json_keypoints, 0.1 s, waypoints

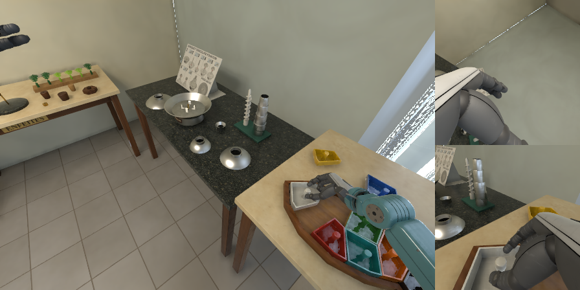R 539 -212 63, 15 59 -79, 97 -25 0, 21, tips 15 22 124, 15 72 126, 6 44 74. L 365 400 529, 54 -83 17, -84 -53 9, 96, tips 15 12 123, 21 -106 124, 4 -106 125. Base. Camera 124 17 609, 71 15 -69, 20 -98 0
{"right": {"points": [521.2, -282.7, 157.7, 519.4, -206.5, 62.7, 559.1, -216.8, 62.6], "thumb": [14.9, 21.8, 124.4], "index": [15.2, 72.1, 125.8], "middle": [6.4, 43.5, 74.3]}, "left": {"points": [300.2, 499.5, 507.7, 315.8, 369.7, 534.1, 413.6, 431.2, 523.3], "thumb": [15.1, 11.9, 123.1], "index": [21.2, -105.6, 124.3], "middle": [4.1, -106.2, 125.3]}, "base": [0.0, 0.0, 0.000]}

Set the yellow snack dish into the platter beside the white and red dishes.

{"right": {"points": [520.7, -282.5, 168.7, 519.2, -206.4, 73.7, 559.3, -216.9, 73.6], "thumb": [15.9, 21.8, 124.4], "index": [15.3, 72.2, 125.7], "middle": [6.4, 43.7, 74.6]}, "left": {"points": [299.5, 499.4, 507.8, 315.2, 369.6, 534.0, 412.9, 431.2, 523.2]}, "base": [-0.2, -0.6, 0.000]}
